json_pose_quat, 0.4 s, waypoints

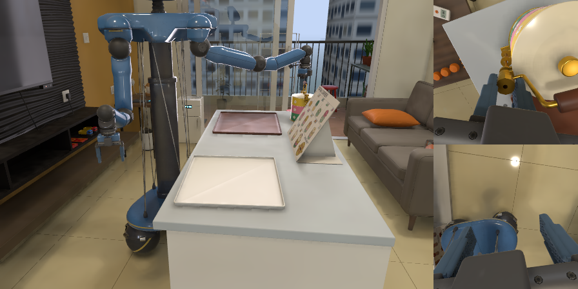R 452 -272 787, 5 0 -100, 0 -100 0, 94. L 19 875 1007, 0 0 -100, 69 -73 0, 25. Base. Camera 1934 -32 1361, -93 17 -34, 18 98 -1
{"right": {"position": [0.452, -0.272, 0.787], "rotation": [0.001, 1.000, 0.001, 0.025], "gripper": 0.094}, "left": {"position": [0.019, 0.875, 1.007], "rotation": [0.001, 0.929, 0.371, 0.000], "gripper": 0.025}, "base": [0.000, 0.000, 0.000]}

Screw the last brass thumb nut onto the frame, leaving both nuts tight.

{"left": {"position": [0.019, 0.876, 1.005], "rotation": [-0.002, 0.999, -0.044, 0.001], "gripper": 0.000}}
